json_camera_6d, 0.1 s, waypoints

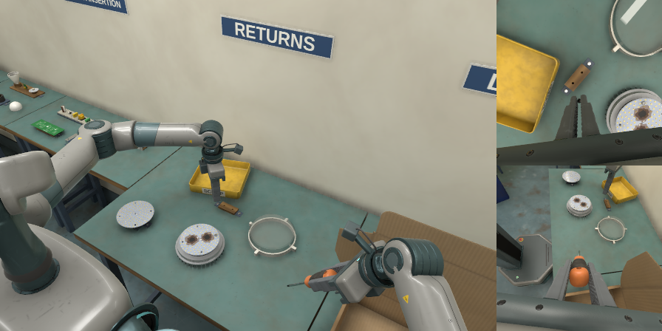R 159 247 796, -38 37 85, 74 -43 52, 32. L -112 107 1282, 1 78 62, 28 60 -75, 8. Base. Camera 968, -1 -78 -63
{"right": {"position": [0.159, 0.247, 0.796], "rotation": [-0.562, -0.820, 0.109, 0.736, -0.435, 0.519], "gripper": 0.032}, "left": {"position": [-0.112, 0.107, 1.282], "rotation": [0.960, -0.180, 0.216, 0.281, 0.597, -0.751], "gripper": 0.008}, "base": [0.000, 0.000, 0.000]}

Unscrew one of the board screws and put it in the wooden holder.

{"right": {"position": [0.159, 0.247, 0.796], "rotation": [-0.569, -0.816, 0.104, 0.731, -0.443, 0.519], "gripper": 0.000}, "left": {"position": [-0.101, 0.116, 1.313], "rotation": [0.998, -0.042, 0.041, 0.058, 0.632, -0.773], "gripper": 0.000}, "base": [0.000, -0.001, 0.000]}
